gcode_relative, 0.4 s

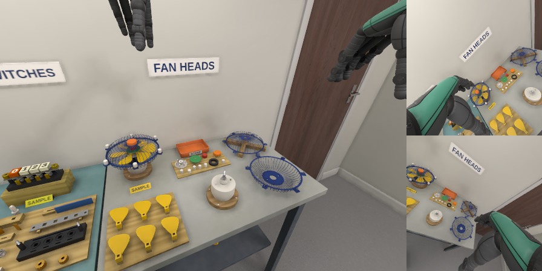R 368 -344 475, 0 0 -100, 100 0 0, 96, tips 15 -12 123, 21 106 124, 4 106 125, -13 107 122, -28 104 102. L 504 33 530, 0 0 -100, -100 0 0, 96, tips 15 12 123, 21 -106 124, 4 -106 125, -13 -107 122, -28 -104 102. Base. Head -10 26. Camera 119 -14 537, 85 -16 -49, -18 -98 1

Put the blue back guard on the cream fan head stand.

T2 G91 G1 X0.1 Y-0.3 Z0.0
M100 (base) 33.5 -105.3 3.3
